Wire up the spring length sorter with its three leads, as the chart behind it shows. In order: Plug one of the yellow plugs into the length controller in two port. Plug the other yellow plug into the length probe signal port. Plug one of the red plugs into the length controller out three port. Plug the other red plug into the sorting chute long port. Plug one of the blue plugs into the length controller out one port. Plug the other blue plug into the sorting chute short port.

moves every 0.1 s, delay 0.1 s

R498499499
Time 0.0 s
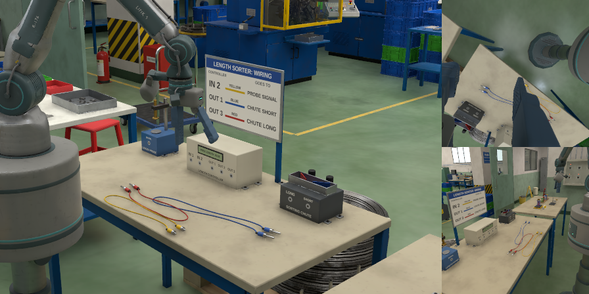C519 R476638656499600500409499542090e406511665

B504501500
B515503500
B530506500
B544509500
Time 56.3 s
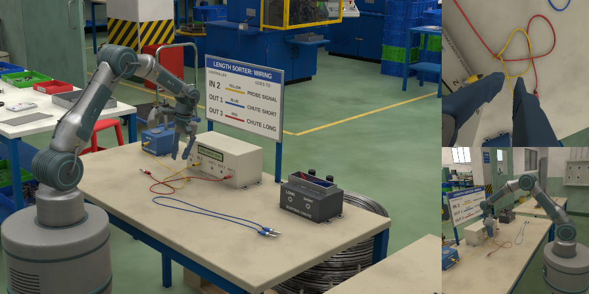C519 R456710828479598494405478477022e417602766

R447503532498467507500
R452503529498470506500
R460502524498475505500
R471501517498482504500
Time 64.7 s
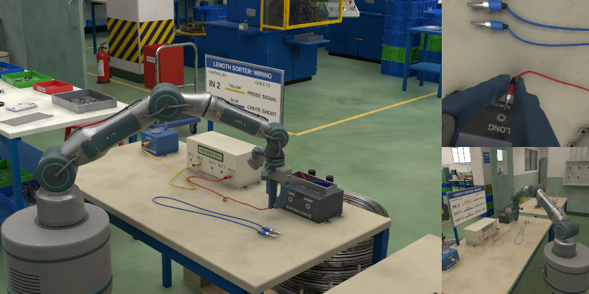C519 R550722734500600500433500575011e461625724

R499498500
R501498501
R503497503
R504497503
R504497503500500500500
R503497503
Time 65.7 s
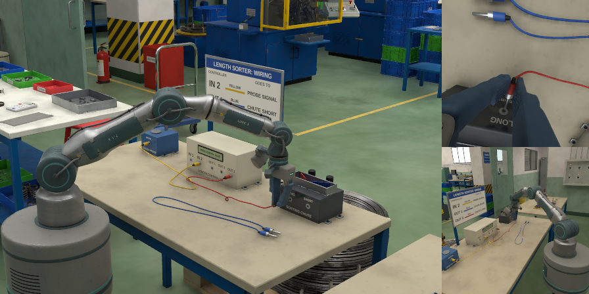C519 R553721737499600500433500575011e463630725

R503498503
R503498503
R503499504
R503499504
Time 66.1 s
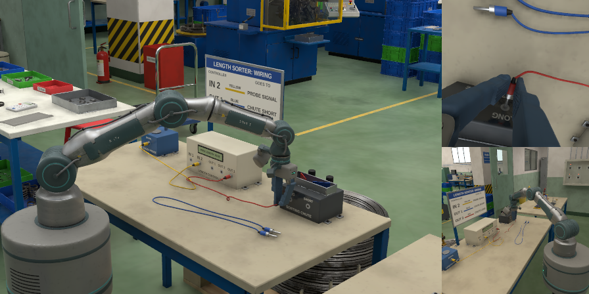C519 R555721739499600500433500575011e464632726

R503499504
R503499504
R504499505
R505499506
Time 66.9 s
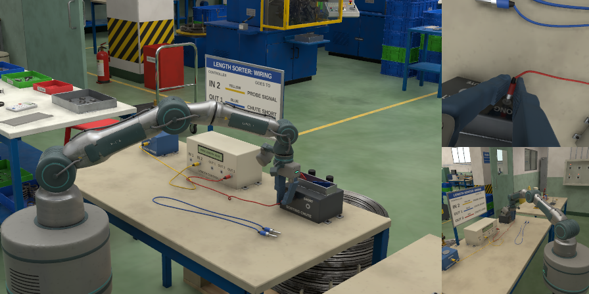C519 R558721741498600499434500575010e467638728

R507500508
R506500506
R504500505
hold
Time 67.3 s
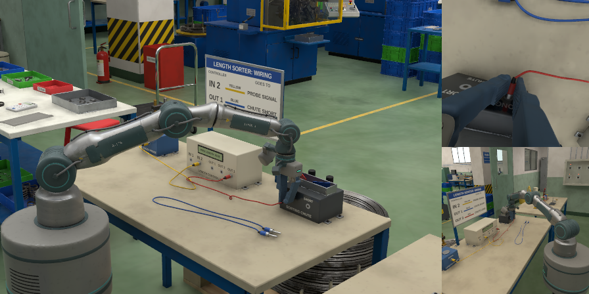C519 R559720743499600499434500575010e468641728

hold
R500500501
R497500499
hold
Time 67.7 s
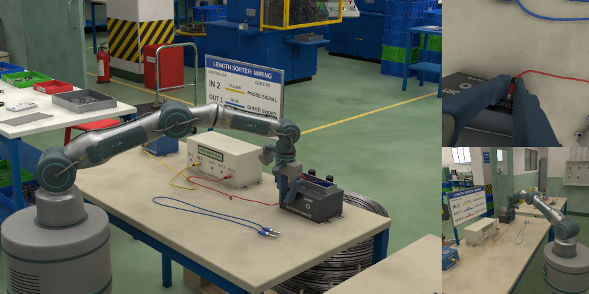C519 R559721743499600499434500575010e468640728

hold
hold
R498500500
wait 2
R498500500500500500511
hold
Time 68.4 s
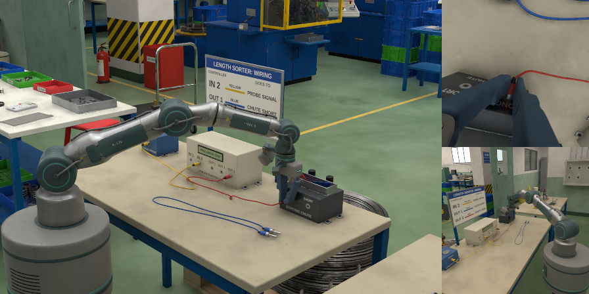C519 R559721743499600500433500575010e467639728

hold
hold
R498497499
R497492499
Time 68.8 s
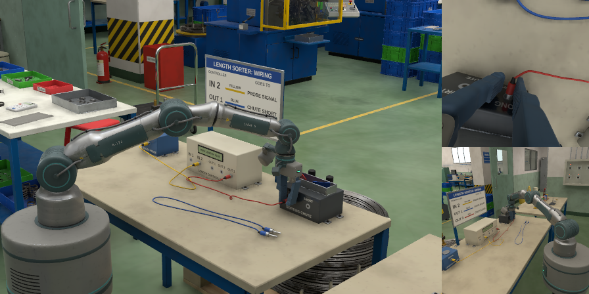C519 R559721743499600500433500575021e467639728

R495485497
R491476492501501500500
R488471485501504501500
R485474475504516502500
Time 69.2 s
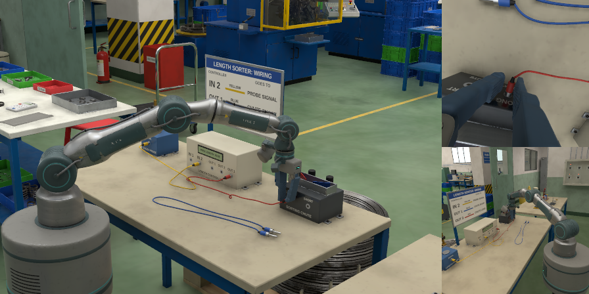C519 R557715741499600500434499575021e464632726

R484483468507529504500
R484491463509536505500
R485497462509537504500
R487501462510537502500
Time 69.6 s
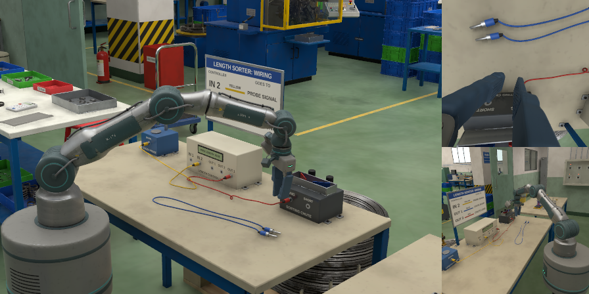C519 R551709728496599511470488595021e460624715

R487503462510537501500
R488504461510537499500
R489504462509536498500
R490502467507531497500
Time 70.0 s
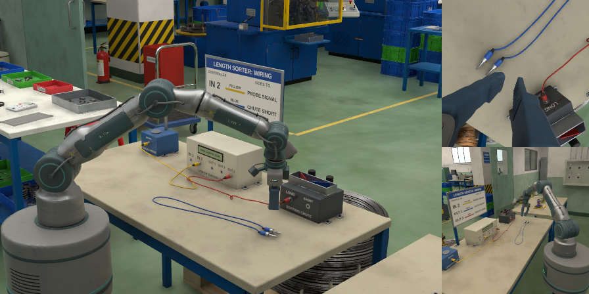C519 R547711712506597525522475594021e453615704

R492502474505525497500
R495501482504517498500
R497500489502510499500
R498499494
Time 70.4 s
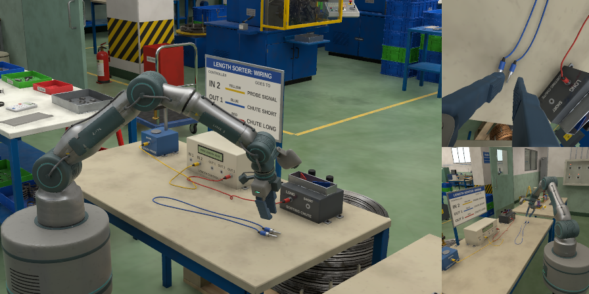C519 R545712702517594529550467580021e449610699

R498498499500501500500
hold
hold
R496502501
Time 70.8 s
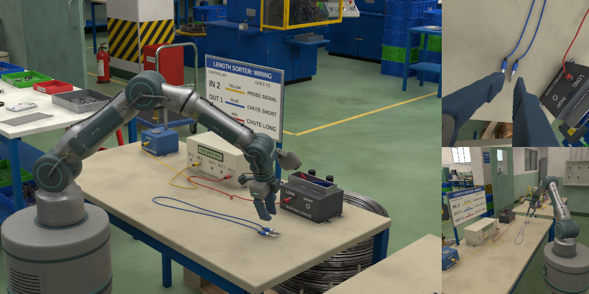C519 R544712702518594528552466579021e449610699

R493507503
R489515505
R487523507500499499500
R489529506
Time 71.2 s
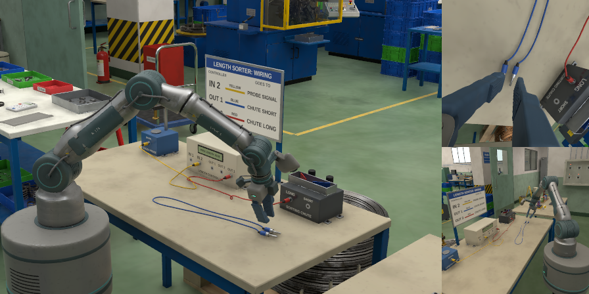C519 R542717703518594529552466579021e448610700

R492529503
R496522501
R498513499499500500496
R498508499
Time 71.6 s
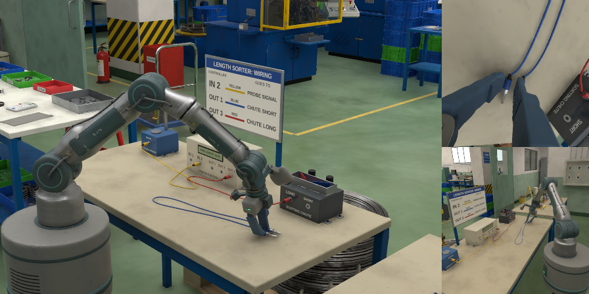C519 R539728705518594529551466579021e451613700

R498505499
R498503499
R498501499
R498502499
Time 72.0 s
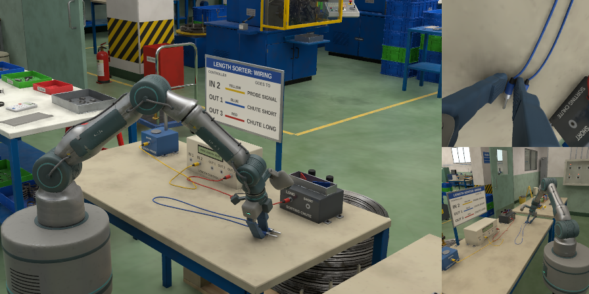C519 R539730704518594528551467580017e452613700

R498503499500500500483
hold
hold
hold
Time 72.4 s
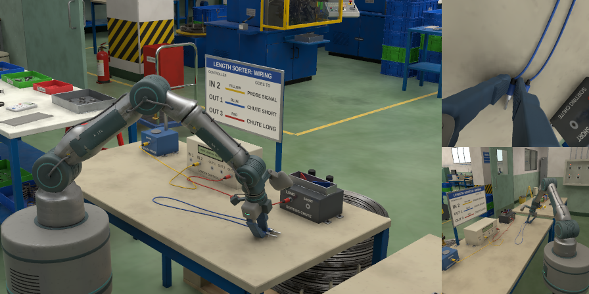C519 R539731704518594528551467580011e452614700

hold
hold
R498496501
R497490503
R495478507500498500500
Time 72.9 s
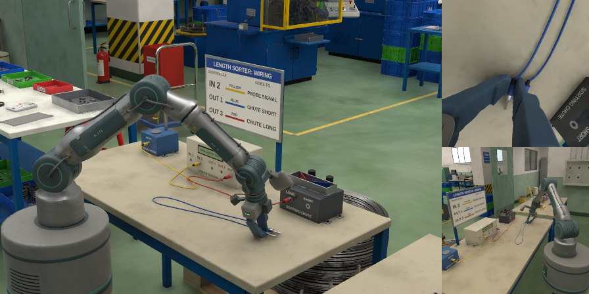C519 R539729705518594528551467579011e451613700

R491468512499495500500
R483466525498489501500
R474470539497484502500
R468480548496482503500
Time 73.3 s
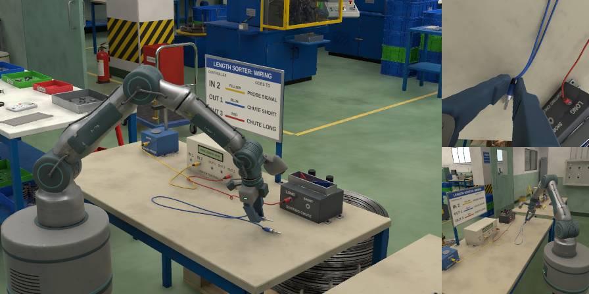C519 R532717715513595527539470587011e444605706

R465489551495482502500
R464496552496482502500
R464497552496482502500
R465497552496482502500
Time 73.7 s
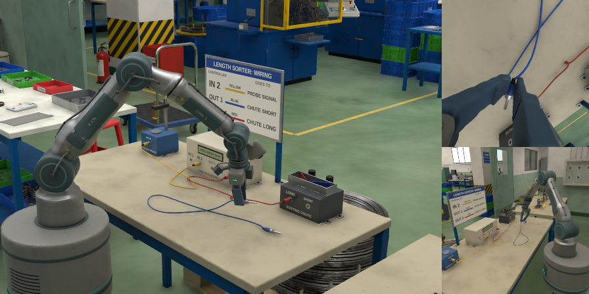C519 R518715736505597523516477596011e437598717

R465497553496482501500
R465497552496482500500
R465496552496482500500
R464496552496482500500
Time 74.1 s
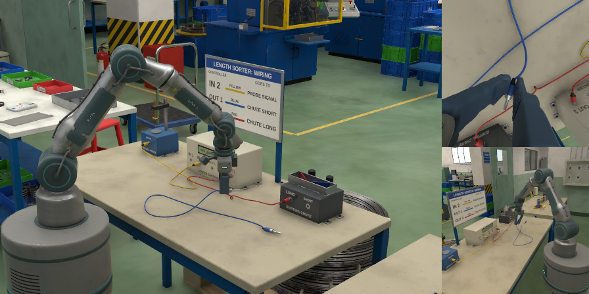C519 R504714757499599516491484598011e430594728

R464497552496482500500
R465497552496482499500
R466497552496482499500
R465496552496482499500
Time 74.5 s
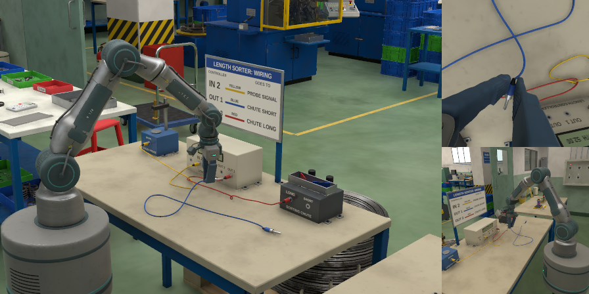C519 R490713779498600508465491593011e423593739

R466497552497482499500
R471502553497482498500
R478507553497482498500
R492514544497485498500
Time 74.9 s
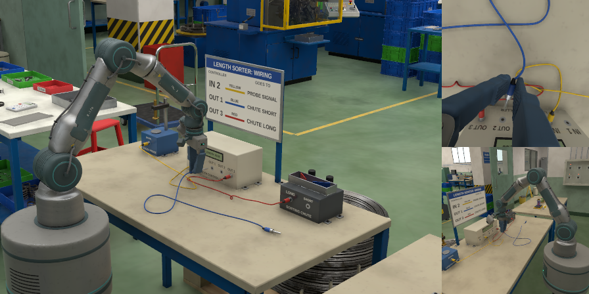C519 R478714801499600502442498581011e419595751

R504517531498489499500
R509515518500494499500
R508509509
R504503503
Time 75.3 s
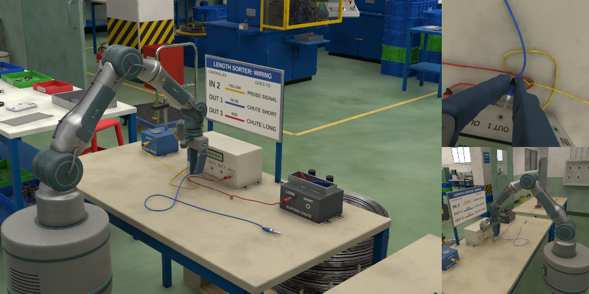C519 R481721810500600500434500575011e423601758

hold
hold
hold
R500499500
R502498501500499500500
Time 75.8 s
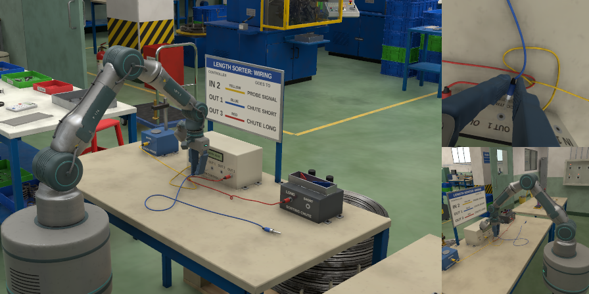C519 R481721810500600500434500575011e424601758

R503498502
R503497502
R504498503499500500500
R504497503
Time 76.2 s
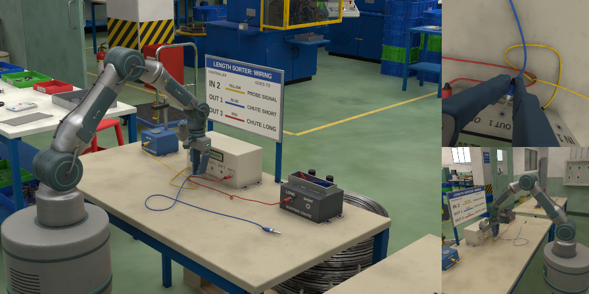C519 R483721812500600500433500574011e425602759

R503498503
R503498503
R503499503
R503499503
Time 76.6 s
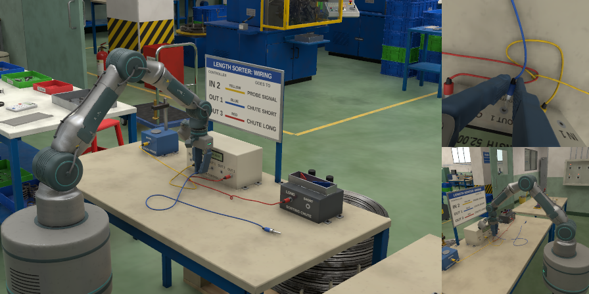C519 R485721813500600499433501574011e426604760

R503499503
R503498503
R503498504
R503499504
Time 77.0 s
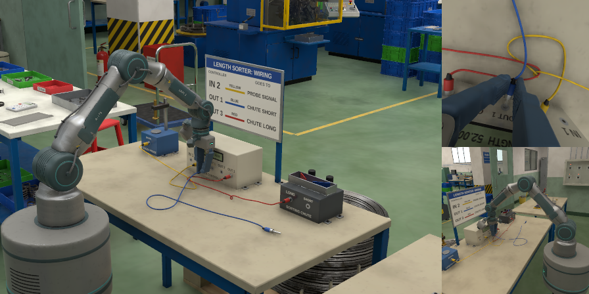C519 R487721815500600499433501574011e427605761

R503499504
R503499504
R504499504
R504499504
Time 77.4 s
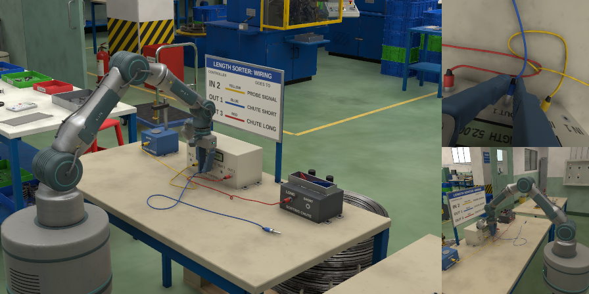C519 R488721816500600499433501575011e428607762

R504499504
R504499505
R505499506
R507499507
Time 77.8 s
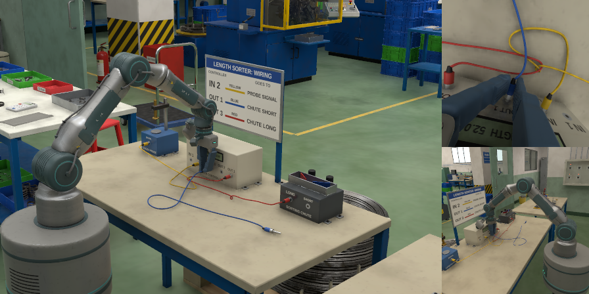C519 R489721817500600499433501575011e429608763

R506499506501499500500
R504499505
R503499504
hold
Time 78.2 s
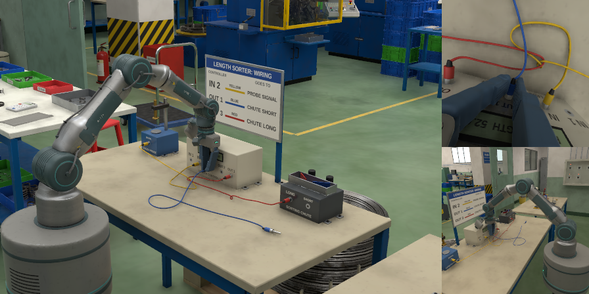C519 R491721818499600499433500574011e430609764

hold
R499499501
R497499499
R497499498
hold
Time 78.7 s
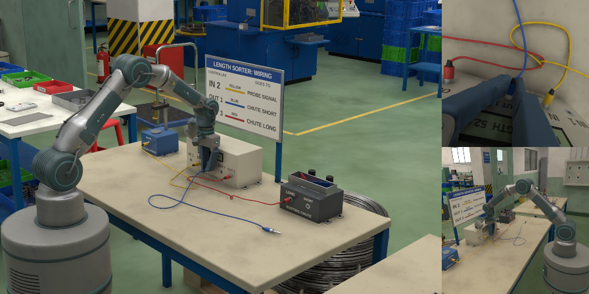C519 R491721818500600499433500574011e430608763

R497499499
R498499499
hold
hold
R498499499500500500511
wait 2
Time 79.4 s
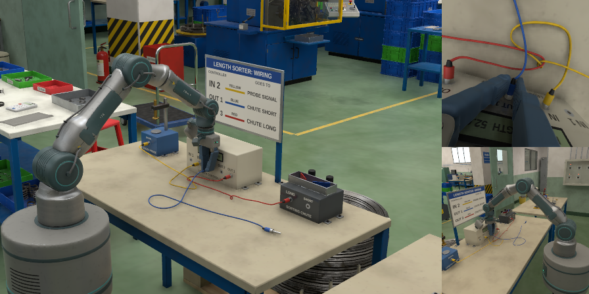C519 R491721818500600500433500574015e430608763

hold
R498495499
R496489499
R494481495
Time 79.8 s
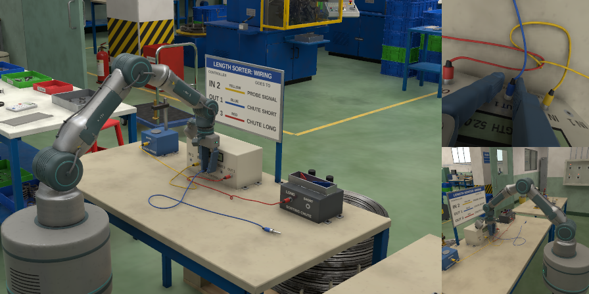C519 R490720818500600500433500574022e429608763

R494473489
R500470476501505501500
R509474460502513502500
R517484447503518503500
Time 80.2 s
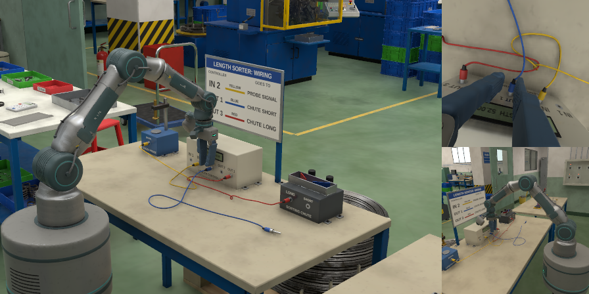C519 R490710811499600501437499577022e426601755

R523493443504520503500
R525499443504520502500
R526501444504520502500
R526501444504520501500
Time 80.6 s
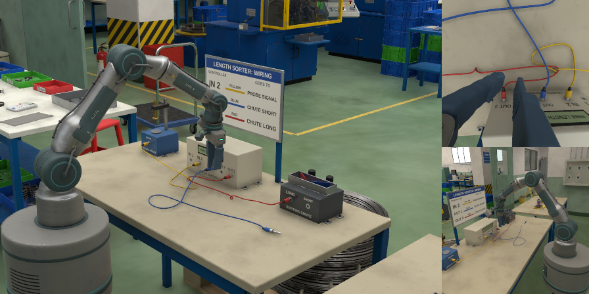C519 R500708788496600508461492592022e430597742

R526501444504520501500
R526501444504519500500
R526502444504519500500
R527502443504520500500
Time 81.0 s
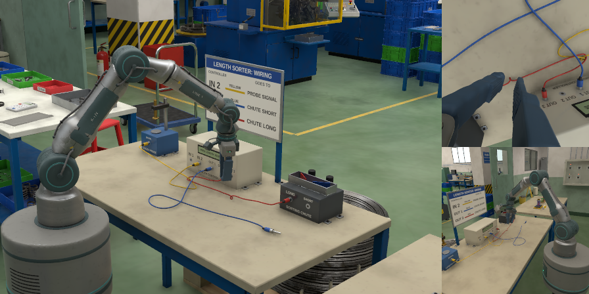C519 R511709765498599515488485598022e434598730

R527501443504520500500
R527501443504520499500
R527501444504520498500
R527502444504520498500
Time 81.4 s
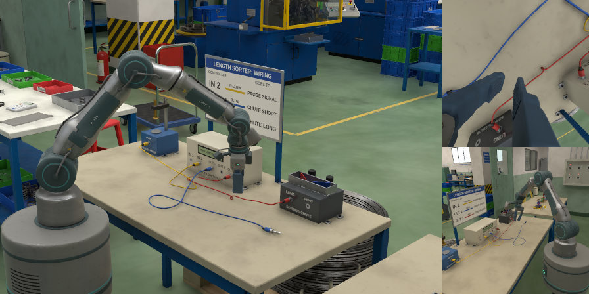C519 R523710742503598522517478596022e439600718

R527501443504520498500
R527502443503520498500
R527501443503520497500
R524501448503518497500
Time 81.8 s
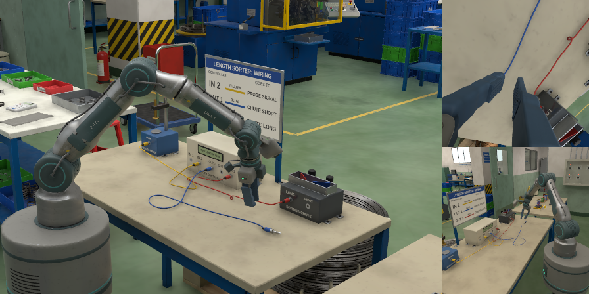C519 R535711719512596525543472586022e444605707

R520500456503515497500
R514500469502511498500
R509499480500507498500
R504499489500504499500
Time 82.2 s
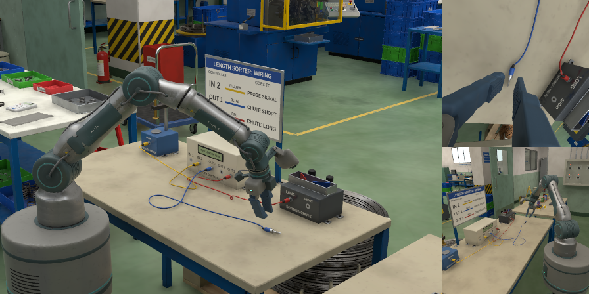C519 R543712703519594527558467574022e447608700

hold
hold
hold
R499498500
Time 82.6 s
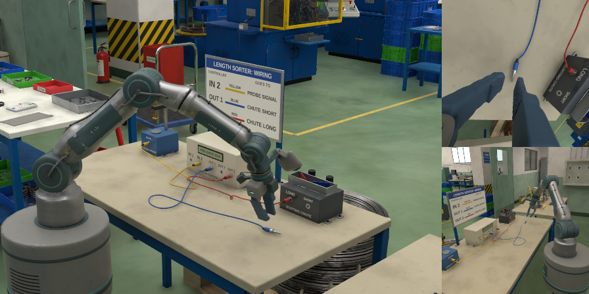C519 R544712701521594526560467573022e447608700

hold
R499500502500500499509
R499503506500499499500
R499509512500498500500
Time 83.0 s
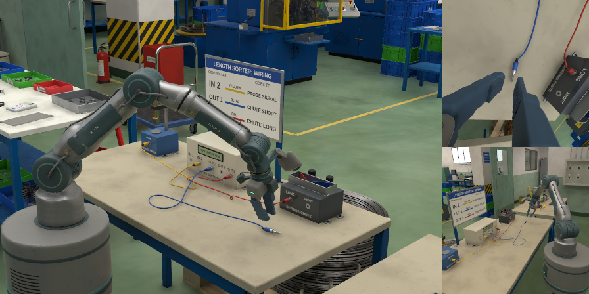C519 R544713702521594526559466573026e447608700

R499517519500497500500
R498524521500497500500
R498528517
R498527510500498500500
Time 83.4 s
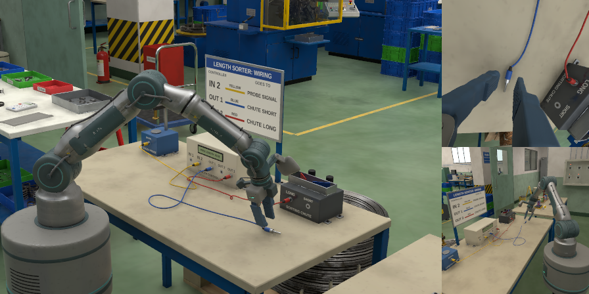C519 R544722710520594527557467575031e451612703

R499519503
R499511500500500499486
R499505499
R498503500
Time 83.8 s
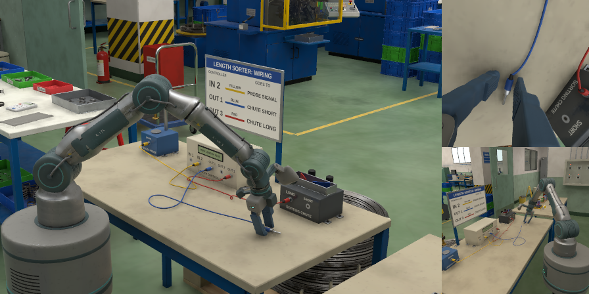C519 R544729711520594527556467576017e453614703

R498503500
R498503499
R498502499
R498501499
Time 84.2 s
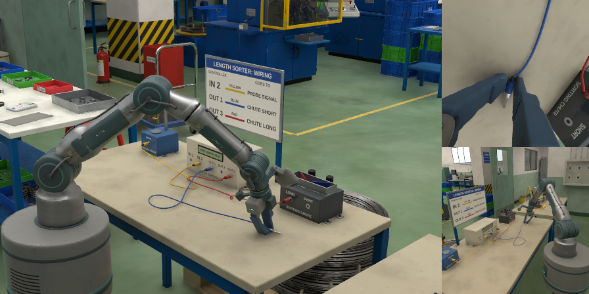C519 R543730711520594527556466576016e453615703

R498501499
R499502499500500500483
hold
hold
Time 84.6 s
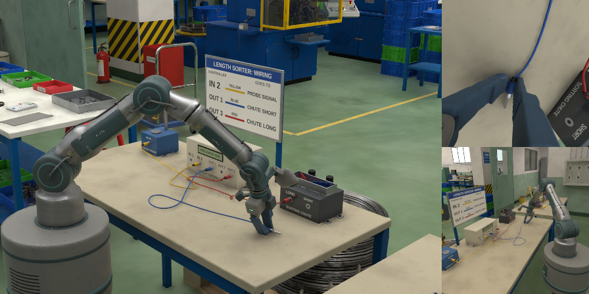C519 R543730710520594527556467576014e453615703

hold
hold
hold
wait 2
R500495500
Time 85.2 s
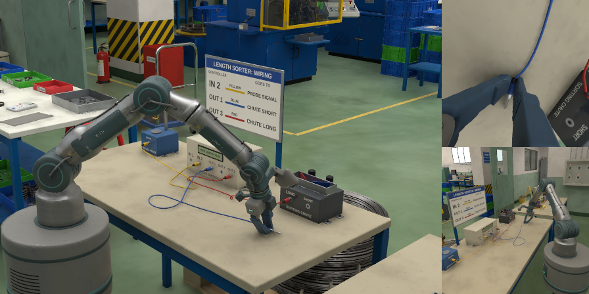C519 R543731710520594527556466576010e453615703

R501489501499499500500
R503480502498494501500
R503475503496488502500
R505473503492477504500
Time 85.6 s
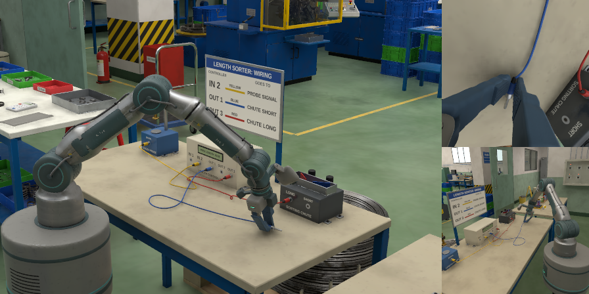C519 R545726711518595526552469580010e453614704

R506475503488468506500
R510478502485463505500
R514481503485463503500
R518488504484463500500
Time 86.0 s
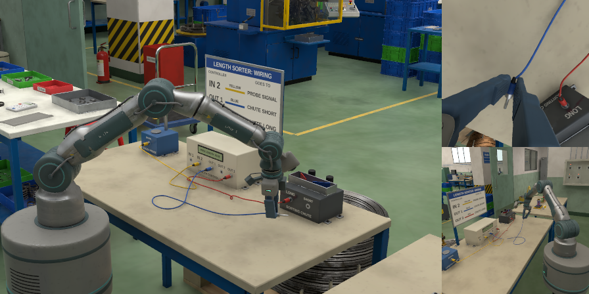C519 R548716712502599513512487598010e458621710

R520496506484463498500
R521505509485462496500
R520509510486463495500
R516510509488469494500
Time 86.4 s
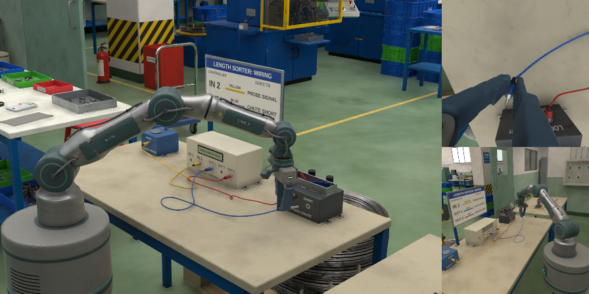C519 R557716715504600492459508591010e463628718

R512509508491476494500
R508507506495486495500
R506507505498494498500
R503504503
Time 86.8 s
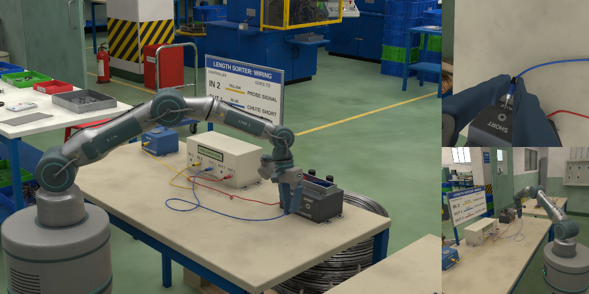C519 R562720718514598484435521573010e463629721

hold
hold
hold
R499498500
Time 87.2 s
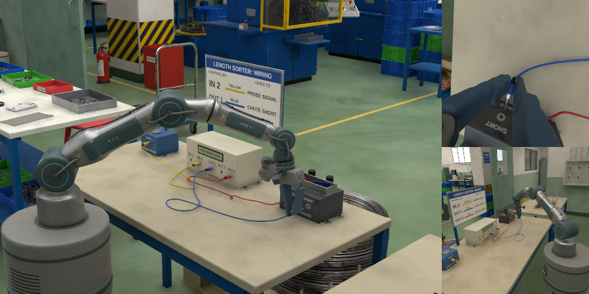C519 R563721719514598484435521573010e464630721

R500498501
R502498502
R503498503
R503498503
